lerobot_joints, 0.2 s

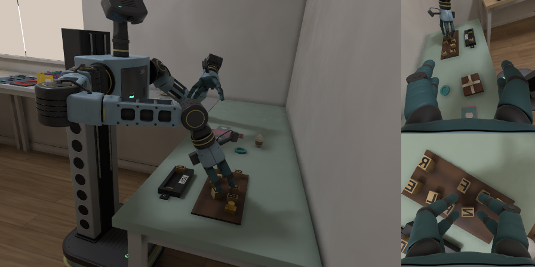R joints 91 66 -93 96 -88 61 -95, 570 -292 56, 37 25 -90, 57 -82 1, 34, tips 19 -25 131, 19 25 131, -19 25 131, -19 -25 131. L joints 35 36 -9 128 -86 91 -126, 395 81 208, 12 -82 -56, -97 3 -26, 112, tips 19 66 131, 19 -66 131, -19 -66 131, -19 66 131. Torso joints 577. Camera 680 -917 428, -27 90 -35, 95 31 8
{"right_j1.pos": 91.1, "right_j2.pos": 65.6, "right_j3.pos": -93.2, "right_j4.pos": 95.9, "right_j5.pos": -88.2, "right_j6.pos": 61.3, "right_j7.pos": -94.8, "right_grip.pos": 31, "right_thumb_x.pos": 18.6, "right_thumb_y.pos": -25.2, "right_thumb_z.pos": 130.9, "right_index_x.pos": 18.6, "right_index_y.pos": 25.1, "right_index_z.pos": 131.3, "right_middle_x.pos": -18.6, "right_middle_y.pos": 24.9, "right_middle_z.pos": 131.1, "right_ring_x.pos": -18.6, "right_ring_y.pos": -25.5, "right_ring_z.pos": 131.1, "left_j1.pos": 34.9, "left_j2.pos": 35.9, "left_j3.pos": -9.3, "left_j4.pos": 128.4, "left_j5.pos": -85.7, "left_j6.pos": 90.9, "left_j7.pos": -126.5, "left_grip.pos": 100, "left_thumb_x.pos": 18.6, "left_thumb_y.pos": 66.1, "left_thumb_z.pos": 131.0, "left_index_x.pos": 18.6, "left_index_y.pos": -66.2, "left_index_z.pos": 131.0, "left_middle_x.pos": -18.6, "left_middle_y.pos": -66.2, "left_middle_z.pos": 131.0, "left_ring_x.pos": -18.6, "left_ring_y.pos": 66.2, "left_ring_z.pos": 131.0, "t1.pos": 577.3}

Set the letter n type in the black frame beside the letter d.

{"right_j1.pos": 89.7, "right_j2.pos": 66.3, "right_j3.pos": -93.5, "right_j4.pos": 96.3, "right_j5.pos": -88.6, "right_j6.pos": 58.7, "right_j7.pos": -95.1, "right_grip.pos": 31, "right_thumb_x.pos": 18.6, "right_thumb_y.pos": -24.6, "right_thumb_z.pos": 131.1, "right_index_x.pos": 18.6, "right_index_y.pos": 25.4, "right_index_z.pos": 131.3, "right_middle_x.pos": -18.6, "right_middle_y.pos": 24.7, "right_middle_z.pos": 131.1, "right_ring_x.pos": -18.6, "right_ring_y.pos": -26.0, "right_ring_z.pos": 131.2, "left_j1.pos": 35.0, "left_j2.pos": 35.9, "left_j3.pos": -9.3, "left_j4.pos": 128.4, "left_j5.pos": -85.7, "left_j6.pos": 90.9, "left_j7.pos": -126.5, "left_grip.pos": 100, "left_thumb_x.pos": 18.6, "left_thumb_y.pos": 66.1, "left_thumb_z.pos": 131.0, "left_index_x.pos": 18.6, "left_index_y.pos": -66.2, "left_index_z.pos": 131.0, "left_middle_x.pos": -18.6, "left_middle_y.pos": -66.2, "left_middle_z.pos": 131.0, "left_ring_x.pos": -18.6, "left_ring_y.pos": 66.2, "left_ring_z.pos": 131.0, "t1.pos": 577.3}
